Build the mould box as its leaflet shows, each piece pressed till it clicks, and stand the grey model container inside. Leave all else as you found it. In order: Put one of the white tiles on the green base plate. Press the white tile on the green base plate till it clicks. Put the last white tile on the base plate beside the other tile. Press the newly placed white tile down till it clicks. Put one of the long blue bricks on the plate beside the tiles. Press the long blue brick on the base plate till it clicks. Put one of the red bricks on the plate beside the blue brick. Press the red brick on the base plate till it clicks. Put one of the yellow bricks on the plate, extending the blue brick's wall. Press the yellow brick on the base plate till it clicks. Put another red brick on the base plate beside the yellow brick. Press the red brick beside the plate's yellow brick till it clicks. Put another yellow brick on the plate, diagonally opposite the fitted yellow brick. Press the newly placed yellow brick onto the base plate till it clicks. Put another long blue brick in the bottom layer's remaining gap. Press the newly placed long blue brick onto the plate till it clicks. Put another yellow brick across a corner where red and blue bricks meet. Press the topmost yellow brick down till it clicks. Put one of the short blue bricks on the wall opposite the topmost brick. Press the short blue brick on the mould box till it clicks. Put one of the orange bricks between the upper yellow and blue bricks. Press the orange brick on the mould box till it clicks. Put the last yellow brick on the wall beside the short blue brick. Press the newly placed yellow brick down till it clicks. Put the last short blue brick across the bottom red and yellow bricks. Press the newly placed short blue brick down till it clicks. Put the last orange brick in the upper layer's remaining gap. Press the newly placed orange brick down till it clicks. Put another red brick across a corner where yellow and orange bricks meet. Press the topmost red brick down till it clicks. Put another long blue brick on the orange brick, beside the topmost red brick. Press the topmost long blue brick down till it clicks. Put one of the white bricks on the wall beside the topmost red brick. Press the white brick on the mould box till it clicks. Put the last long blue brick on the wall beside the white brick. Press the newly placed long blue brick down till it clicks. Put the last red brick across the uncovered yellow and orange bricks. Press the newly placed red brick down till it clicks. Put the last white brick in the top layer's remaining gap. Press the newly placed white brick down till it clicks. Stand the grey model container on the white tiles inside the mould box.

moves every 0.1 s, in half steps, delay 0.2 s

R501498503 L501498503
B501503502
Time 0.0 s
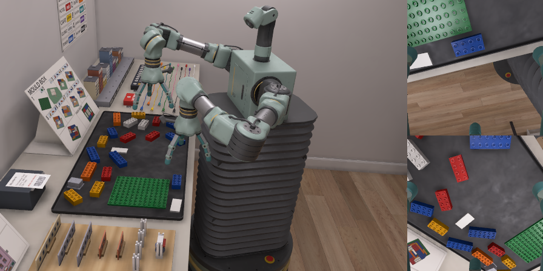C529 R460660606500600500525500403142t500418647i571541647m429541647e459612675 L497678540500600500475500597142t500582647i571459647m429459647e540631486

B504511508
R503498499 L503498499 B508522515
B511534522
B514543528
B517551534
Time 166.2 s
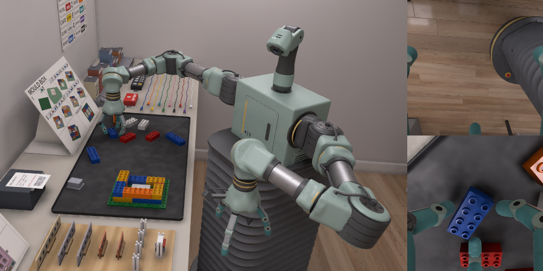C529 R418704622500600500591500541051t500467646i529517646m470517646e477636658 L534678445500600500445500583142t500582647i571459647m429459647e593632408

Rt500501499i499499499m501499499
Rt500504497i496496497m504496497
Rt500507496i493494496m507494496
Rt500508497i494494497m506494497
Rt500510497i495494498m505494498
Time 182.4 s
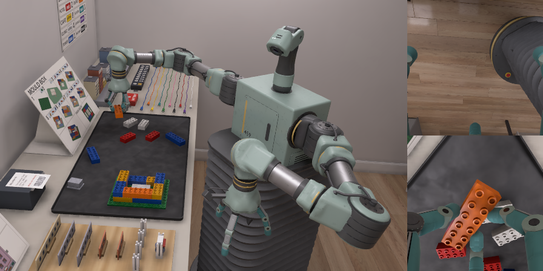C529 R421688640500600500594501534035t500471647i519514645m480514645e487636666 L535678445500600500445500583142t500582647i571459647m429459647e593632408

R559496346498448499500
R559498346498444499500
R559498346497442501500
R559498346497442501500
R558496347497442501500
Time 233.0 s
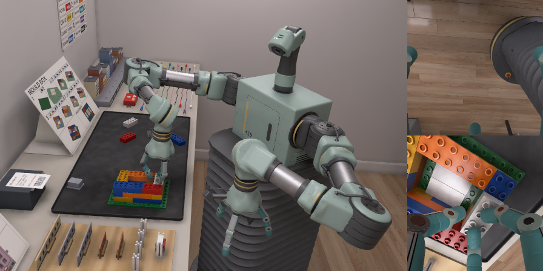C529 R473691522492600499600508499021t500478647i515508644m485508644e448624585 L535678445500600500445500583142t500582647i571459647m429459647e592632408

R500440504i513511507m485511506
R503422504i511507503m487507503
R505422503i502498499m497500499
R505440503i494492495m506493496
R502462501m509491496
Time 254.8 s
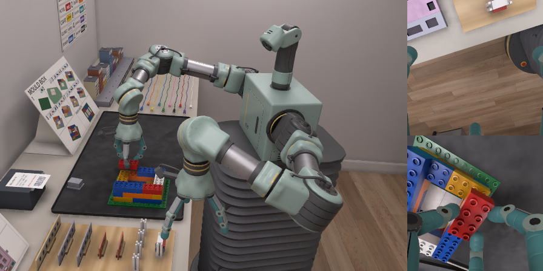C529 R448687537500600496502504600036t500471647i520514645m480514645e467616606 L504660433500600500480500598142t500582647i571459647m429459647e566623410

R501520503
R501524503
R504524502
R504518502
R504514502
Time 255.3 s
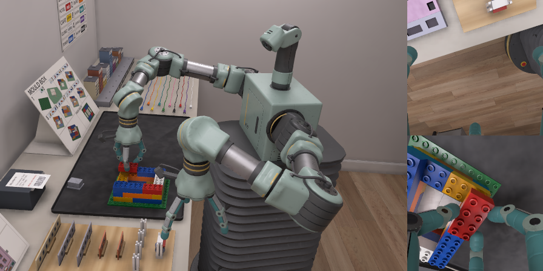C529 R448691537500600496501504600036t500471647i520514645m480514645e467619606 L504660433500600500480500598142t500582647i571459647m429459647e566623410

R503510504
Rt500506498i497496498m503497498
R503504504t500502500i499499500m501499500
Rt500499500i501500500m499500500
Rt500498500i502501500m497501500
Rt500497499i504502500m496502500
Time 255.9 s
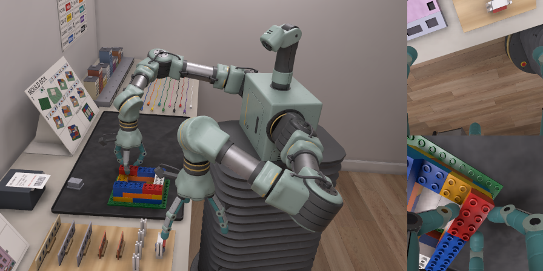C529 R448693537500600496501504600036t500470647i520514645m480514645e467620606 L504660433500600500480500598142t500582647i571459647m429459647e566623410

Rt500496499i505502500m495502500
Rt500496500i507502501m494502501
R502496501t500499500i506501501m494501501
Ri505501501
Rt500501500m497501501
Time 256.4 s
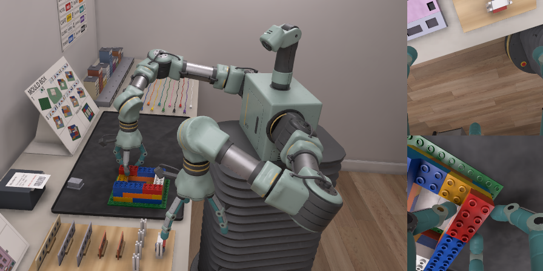C529 R448694537500600496501504600048t500465646i526517645m474516645e466621606 L504660433500600500480500598142t500582647i571459647m429459647e566623410

hold
hold
R501484503
R501470503t500503500i497498500m503498500
R502462501t500511500i491494500m510494500
R502466496497500501500t500511500i491494500
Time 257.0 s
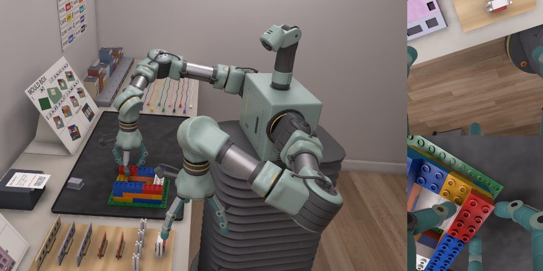C529 R448693537500600496501504600052t500466646i529517646m471517646e467619606 L504660433500600500480500598142t500582647i571459647m429459647e566623410

R502476488496500500500t500501500i498499500m502498500
R503488481494500499500t500505499i493496498m507496498
R502496479t500501500i499500500m501499500
R501504480496500500500t500505499i495497499m505497499
R502510488t500501501i500500501m500500501
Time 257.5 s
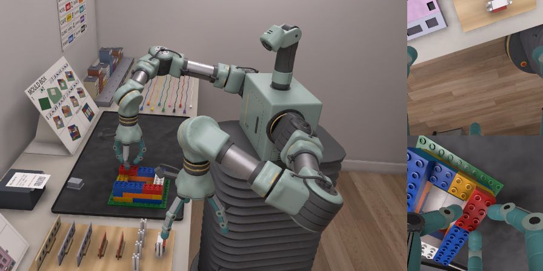C529 R448688534500600494501506600032t500475646i520512646m480512646e467618605 L504660433500600500480500598142t500582647i571459647m429459647e566623410

R503518495497500501500t500501500i498499500m502499500
R502528501t500504499i495497498m506497498
R501536503t500501500i499499500m502499500
R503542504t500500501i503501502m497501502
R503546504t500498501m494504503
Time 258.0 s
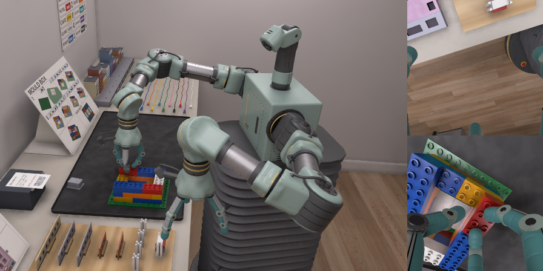C529 R448690532500600492501508600021t500479646i516509644m485509644e467620604 L504660433500600500480500598142t500582647i571459647m429459647e566623410

R502546505i506504504m493505504
R501542503i507504505m492505505
Ri508505506m492506506
Ri509506506m491506506
Ri510506507m490507507
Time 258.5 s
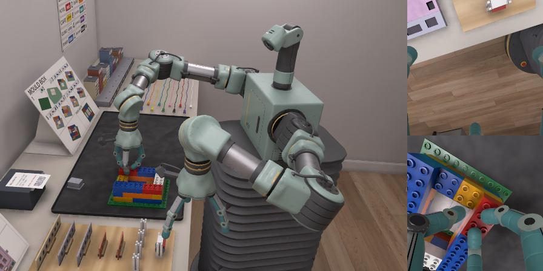C529 R448692532499600492501508600021t500478647i515508643m485508643e466621603 L504660433500600500480500598142t500582647i571459647m429459647e566623411

Ri511507507
R504518502i512507508m489507508
R503480499i513507508m488508508
R500446513499498497500i514507508m486508508
R496418538498494499500i515506506m486507506
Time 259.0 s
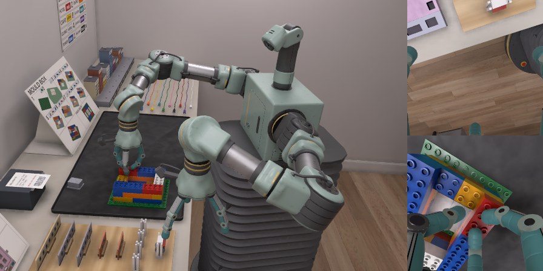C529 R448691532499600493501507600022t500478647i514510644m485509644e467620603 L504660433500600500480500598142t500582647i571459647m429459647e566623411

R491416581499484502500t500492500i518508502m484508502
R488440621500476500500t500484500i511506497m491505497
R481470651502468501500t500486500i504503496m496502496
R477490664503462499500i499500496m500499496
R476496670503458499500m501499498
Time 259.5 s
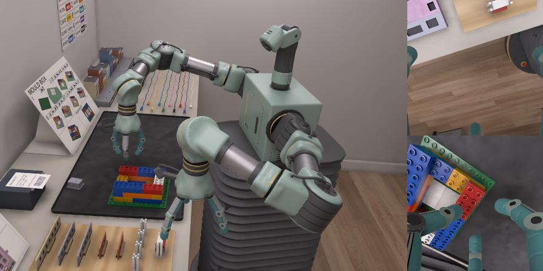C529 R446679544500600493492507599058t500467647i534520650m466520650e469612618 L504660433500600500480500598142t500582647i571459647m429459647e566623410

R476498670504454500500
R476498670504452500500
R476498670504450502500
R477498671504450502500
R477498671504450502500
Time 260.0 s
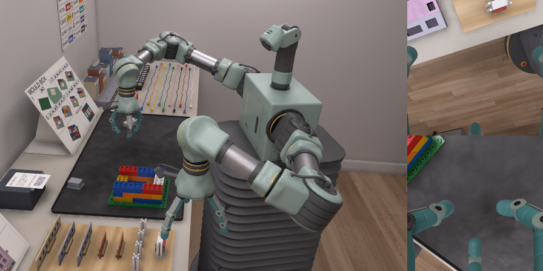C529 R440678579502600495462505592059t500463647i533519647m467519647e477611644 L504660433500600500480500598142t500582647i571459647m429459647e566623410

R476498670505450503500
R476498670505452503500
R476498670504452502500
R476498670504456502500
R478510667504458502500
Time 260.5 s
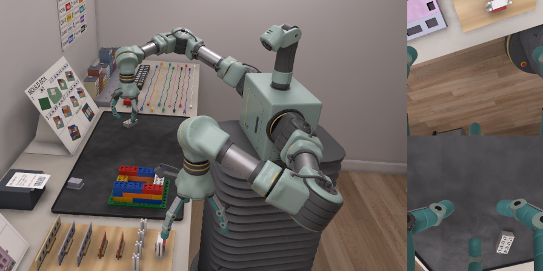C529 R434678613501600498433502574059t500463647i533519647m467519647e488612662 L504660433500600500480500598142t500582647i571459647m429459647e566623410

R479532659504464502500
R482560633504472502500
R487584593502480501500
R494588554
R499574524
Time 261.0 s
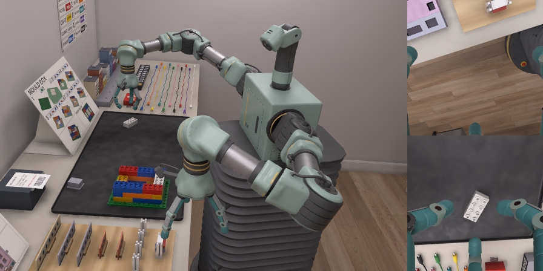C529 R430684645500600499416501555059t500463647i533519647m467519647e495617671 L504660433500600500480500598142t500582647i571459647m429459647e566623410

R502550510
hold
hold
hold
hold
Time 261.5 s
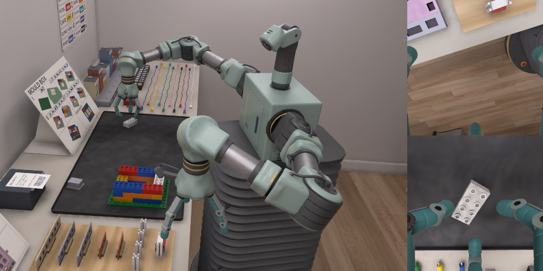C529 R429697649501600500415501552059t500463647i533519647m467519647e494623672 L504660433500600500480500598142t500582647i571459647m429459647e566623410

hold
hold
R503498499
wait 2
R501504498
R502512496
R502524496
R503532499
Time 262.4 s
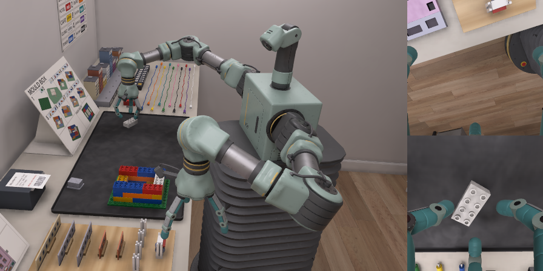C529 R429698649500600500415500552059t500463647i533519647m467519647e494623672 L504660433500600500480500598142t500582647i571459647m429459647e566623410

R502532501
R502528501
R502516501
hold
hold
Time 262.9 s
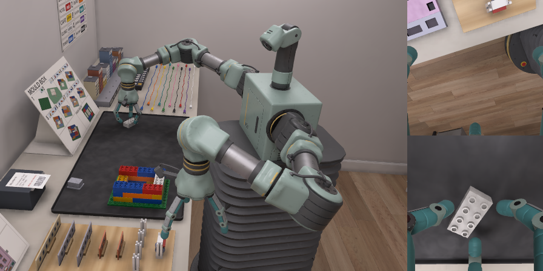C529 R429704649501600500415501552059t500463647i533519647m467519647e493626671 L504660433500600500480500598142t500582647i571459647m429459647e566623410

Rt500504500i496498500m504498500
Rt500512500i489494500m511494500
Rt500512500m511494500
Rt500512500i489494500m511494500
Rt500501499i499498499m502498499
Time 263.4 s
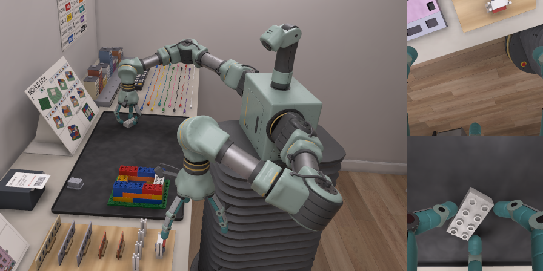C529 R429705649500600500415500552043t500471647i525516647m474515647e493626672 L504660433500600500480500598142t500582647i571459647m429459647e566623410

Rt500505497i496496497m504495497
Rt500507496i494493495m507493495
Rm506494496
Rt500511497i494493498m506494498
Rt500510497i497494499m503494499
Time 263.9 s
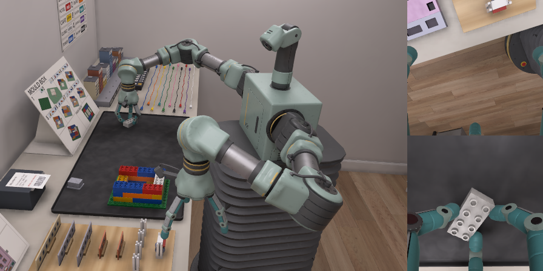C529 R429705649500600500415500552037t500470647i521514645m480514645e493626672 L504660433500600500480500598142t500582647i571459647m429459647e566623410

Ri495495498m505495498
hold
hold
R504464497
R502426492
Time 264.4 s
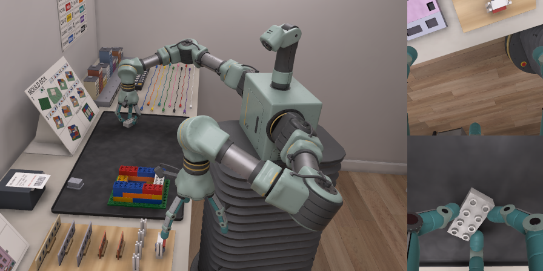C529 R429705649500600500415500552035t500471647i520514645m481514645e493626672 L504660433500600500480500598142t500582647i571459647m429459647e566623410

R504390471500498500500
R508378441500496500500
R512400400500490500500e482442466
R515434368500486500500
R518468347501482498500
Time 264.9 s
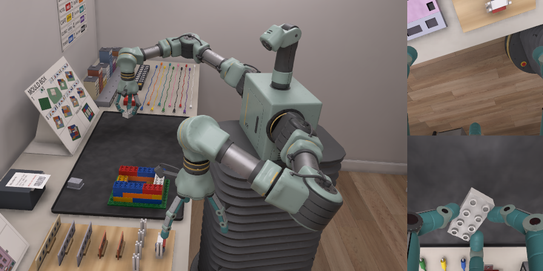C529 R430686641500600500414500550035t500471647i520514645m481514645e494617670 L504660433500600500480500598142t500582647i571459647m429459647e566623410

R518486338499482497500
R519494336499480497500
R520496334498478499500
R520498334498478499500
R520498334498478499500i495494498m505493498
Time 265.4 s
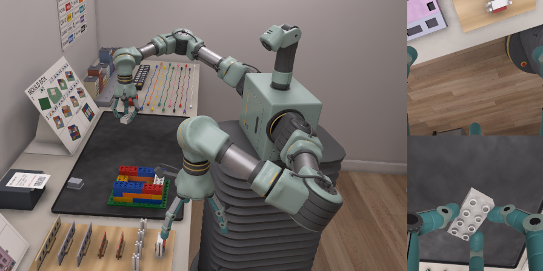C529 R433683609501600500408501538035t500471647i520514645m481514645e483612656 L504660433500600500480500598142t500582647i571459647m429459647e566623410

R520498334498476499500
R520498334498476499500
R520498334498476499500i495495498m505495497
R519498336498478499500
R519498336498478499500
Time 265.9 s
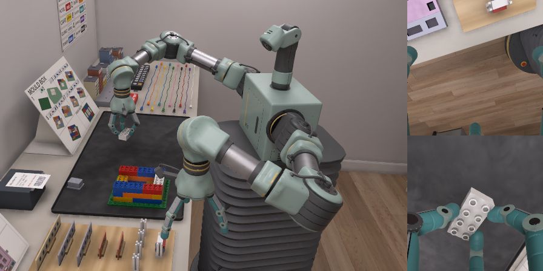C529 R436682575502600500403502523035t500471647i520514645m481514646e473611633 L504660433500600500480500598142t500582647i571459647m429459647e566623410

R519498336498478499500
R519498336498480499500
R519498340498482499500
R518498355498484499500
R516500375498488499500
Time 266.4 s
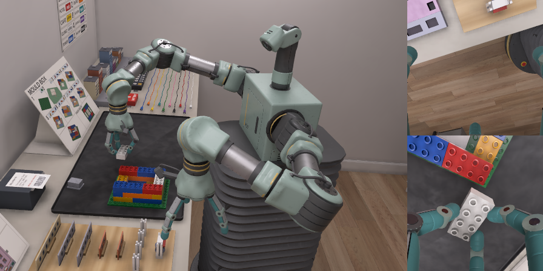C529 R439683541503600500400503508035t500471647i519514645m481514645e468612603 L504660433500600500480500598142t500582647i571459647m429459647e566623410

R513508412498492499500
R508516446499494502500
R505520478m503494498
R504518493
hold
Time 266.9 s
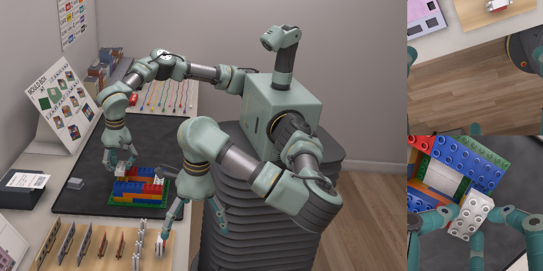C529 R442685522504600501400504502035t500471647i519514645m481514645e470615586 L504660433500600500480500598142t500582647i571459647m429459647e566623410

Rm505495498
hold
hold
hold
hold
R502498505
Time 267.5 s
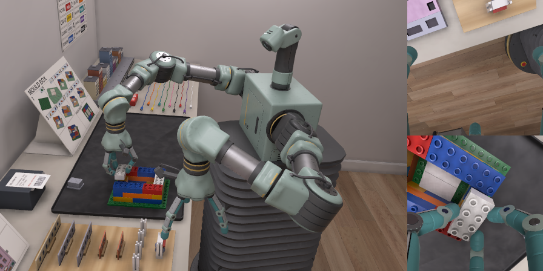C529 R442687522503600500400503501035t500471647i519514645m481514645e470616585 L504660433500600500480500598142t500582647i571459647m429459647e566623410

hold
R502498505
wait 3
R503500504491500500500
R502502505484500501500
R502506505482500500500
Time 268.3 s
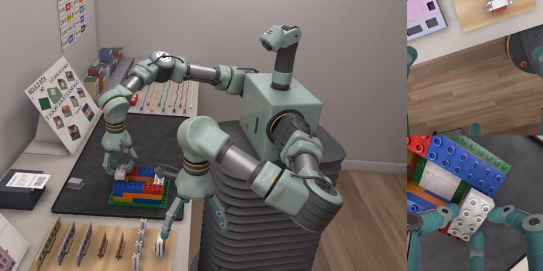C529 R442687523503600500400503501035t500471647i519514645m481514645e470616586 L504660433500600500480500598142t500582647i571459647m429459647e566623410

R502508505487500500500
R502508505
R502506505
R503504504507500499500
R502506501513500500500
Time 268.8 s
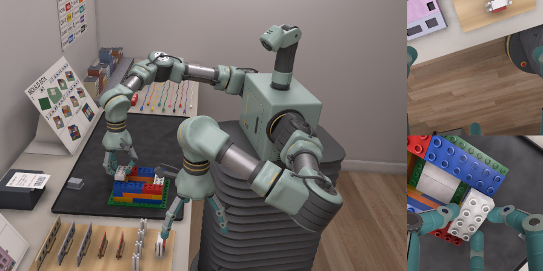C529 R441688523503600491400503501034t500471647i519514645m481514645e468619592 L504660433500600500480500598142t500582647i571459647m429459647e566623410

R503512499516500499500
R503516499513500500500
R502518501
R502514501
R504510502
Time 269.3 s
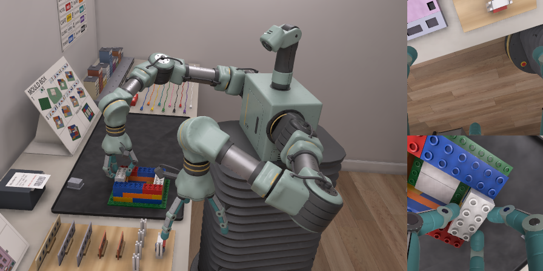C529 R441691523504600499400504502034t500471647i519514645m482514645e469619586 L504660433500600500480500598142t500582647i571459647m429459647e566623410

R503506504t500507498i497496498m503495498
R503504504t500502499i499499499m501498499
Rt500499500i501500500m499500500
Rt500498500i503501500m498501500
Rt500497500i504502501m497502501
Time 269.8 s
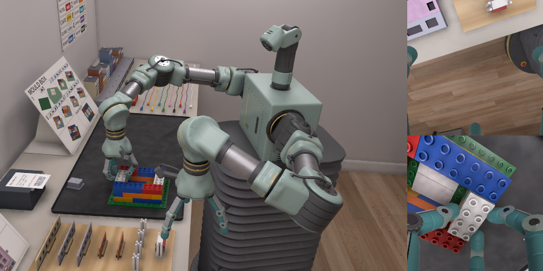C529 R442693523504600500400503502035t500470647i519514645m482514645e469620586 L504660433500600500480500598142t500582647i571459647m429459647e566623410

Rt500496500i505502501m495502501
Rt500496500i507503501m492503501
Rt500498500i507502501m492502501
hold
Rt500501500i504500501m496500501
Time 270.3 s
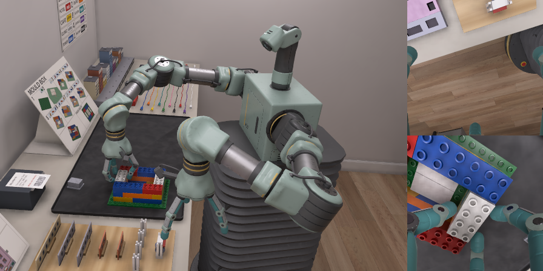C529 R441694523504600500400504502047t500465647i525517646m476517646e469620586 L504660433500600500480500598142t500582647i571459647m429459647e566623410

hold
hold
R502482501
R504470502t500505500i496498500m504498500
R504462502t500512500i490494500m510494500
R508466502t500504499i496497499m504497499
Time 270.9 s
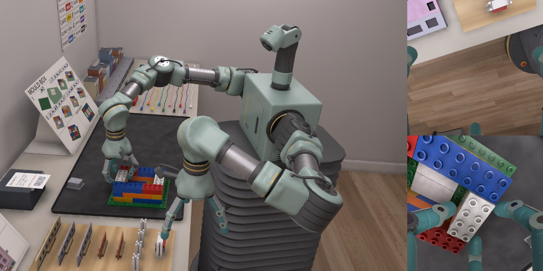C529 R441692523504600500400504502052t500466647i530517647m471517647e469619586 L504660433500600500480500598142t500582647i571459647m429459647e566623410

R514476503499500497500t500503500i498499500m502498500
R523486503499500493500t500502500i498499500m502499500
R526496502499500493500t500506499i495497499m505497499
R524502501499500493500t500503500i498499500m503499500
R518510500i498499499m502499499
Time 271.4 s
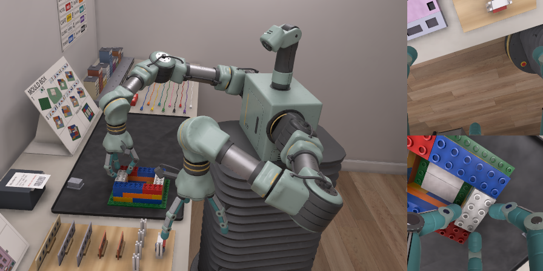C529 R444688523506600500400506502037t500474647i523513647m477513647e469617587 L504660433500600500480500598142t500582647i571459647m429459647e566623410

R511518501t500504499i495497498m505497498
R505528503t500501500i499500500m501499500
R503536504t500504499i496497499m504497499
R501540503t500506498i494496498m507496498
R503548504
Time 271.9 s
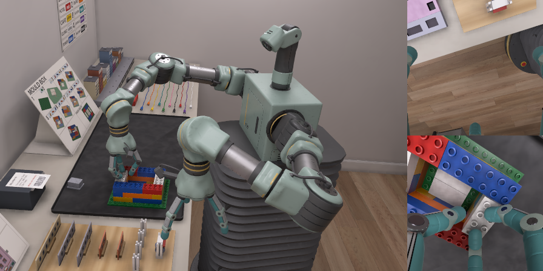C529 R446690523508600500400508502024t500479646i517510644m483510644e469619587 L504660433500600500480500598142t500582647i571459647m429459647e566623410

Rt500505498
R505540503t500495502i506506505m496506504
Ri507508506m495507505
Ri507510507m494508506
Ri509510508m494509507
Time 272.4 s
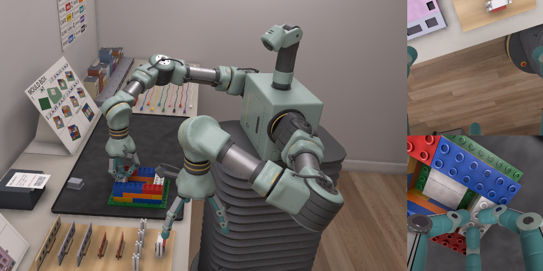C529 R445692523506600499400506502015t500482645i514505641m486505641e469620587 L504660433500600500480500598142t500582647i571459647m429459647e566623411

Ri510511509m494509508
R507514504i511512509m493510508
R509474505i513512509m491511508
R493450505502514492500i514512509m488512509
R460440506499542486500i514510507m487510507
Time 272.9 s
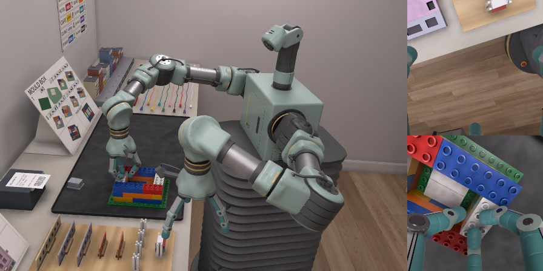C529 R446691522507600499400507502020t500479646i513508644m486508643e469619587 L504660433500600500480500598142t500582647i571459647m429459647e566623411

R435448507496570482500t500491500i517511502m485509502
R423466509493586478500t500486500i510504497m491502497
R422484511490592477500i504499496m496499496
R425494510486594479500i499496496m500497496
R426498511483594480500i498497498m501498498
